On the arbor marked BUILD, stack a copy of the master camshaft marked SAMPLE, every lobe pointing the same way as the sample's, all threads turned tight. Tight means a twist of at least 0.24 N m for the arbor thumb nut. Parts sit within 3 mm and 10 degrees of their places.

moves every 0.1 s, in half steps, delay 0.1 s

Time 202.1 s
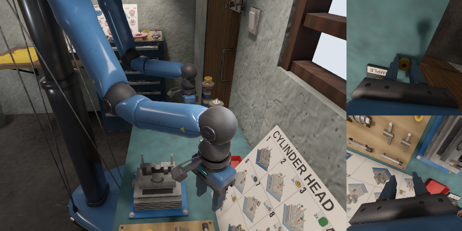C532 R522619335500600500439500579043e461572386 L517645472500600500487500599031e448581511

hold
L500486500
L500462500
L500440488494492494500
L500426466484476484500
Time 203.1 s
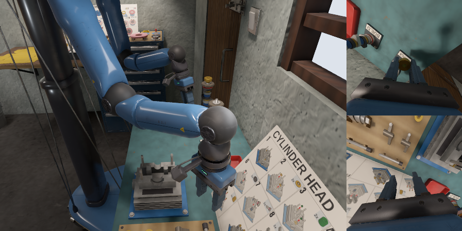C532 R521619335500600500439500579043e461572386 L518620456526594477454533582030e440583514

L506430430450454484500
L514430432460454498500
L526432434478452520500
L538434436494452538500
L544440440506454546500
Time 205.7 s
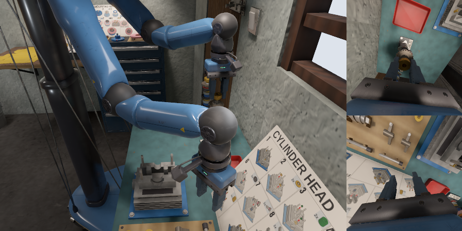C532 R522619335500600500439500579043e461572386 L538589417500600500401500488030e481544471

L500502502
hold
hold
L500502502500542500500
L500502502500584500500
L500502502500600500500
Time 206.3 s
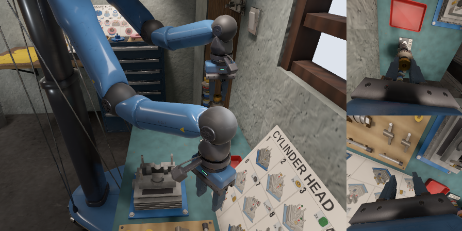C532 R522619335500600500439500579043e461572386 L538590417500600500400500509030e481544471

L502502502500602500500
L502502502500602500500
L502502502500602500500
L502502500500602500500
L504502500500602500500
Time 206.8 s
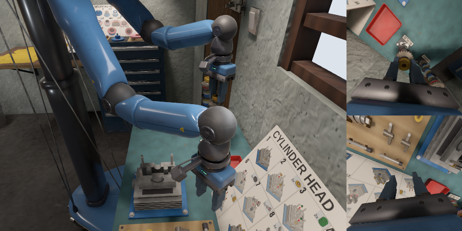C532 R521619335500600500439500579043e461572386 L538590417500600500450500587030e481544471

L504502500500602498500
L504502500500602498500
L504502498500602500500
L504502498500602500500
L502502498500602500500
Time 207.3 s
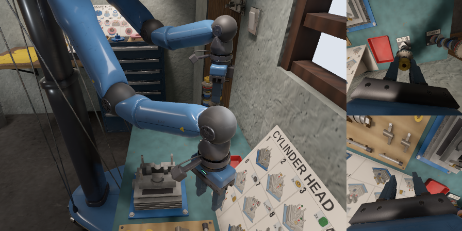C532 R521619335500600500439500579043e461572386 L538590417500600500543500590030e481544471

L502502498500602500500
L502502496500602500500
L502502496500602500500
L500502496500602500500
L500502496498602500500
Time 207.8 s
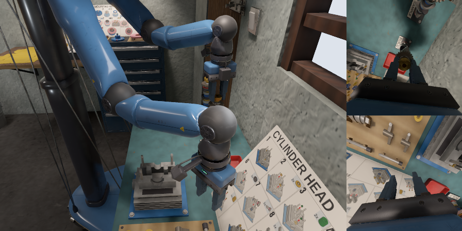C532 R521619335500600500439500579043e461572386 L538590417500600500599500517030e481544471

L500502496498602500500
L500502496500604500500
L498502496500604500500
L498502496500602500500
L498502498500602500500
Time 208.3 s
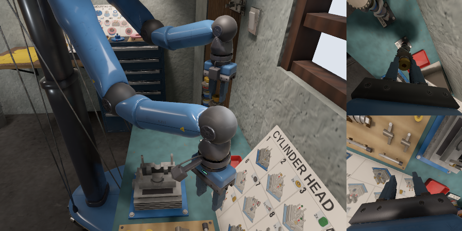C532 R522619335500600500439500579043e461572386 L538590417500600500570500429030e481544471

L498502498500602500500
L496502498500602500500
L496502498500602500500
L496502500500602500500
L496502500500596500500
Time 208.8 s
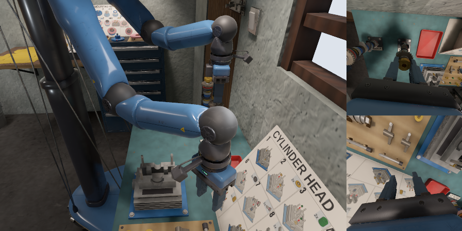C532 R522619335500600500439500579043e461572386 L538590417500600500482500402030e481544471

L496502500500560500500
L496502500500522500500
hold
hold
L496502500500500500510
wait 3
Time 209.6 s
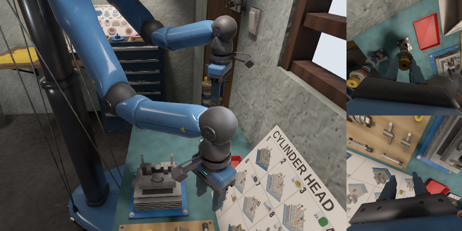C532 R522619335500600500439500579043e461572386 L538590417500600500448500415030e481544471

hold
L500500500500500500500
L500498500500492500500
L500498500500456500500
L500500500500418500500
